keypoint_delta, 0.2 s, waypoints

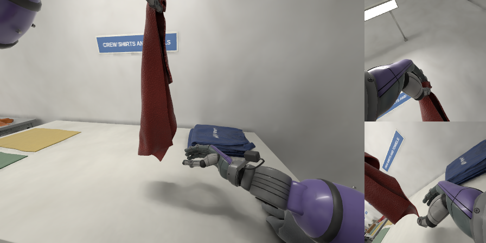R 19 248 337, -97 17 15, 15 0 99, 40, tips 15 19 124, 21 75 126, 4 74 125, -12 75 122. L -57 -164 370, 35 50 79, -20 87 -46, 4, tips 17 -40 123, 21 -59 125, 4 -59 125, -12 -54 122. Base. Head 9 20. Camera 1198, 0 35 94, 100 0 0

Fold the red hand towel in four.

R467497505502512495503512504t500500500i500500500m500501500r500501500 L500500500500496502499504498t501486495i500511496m501504498r499498500 B500500500 E498502
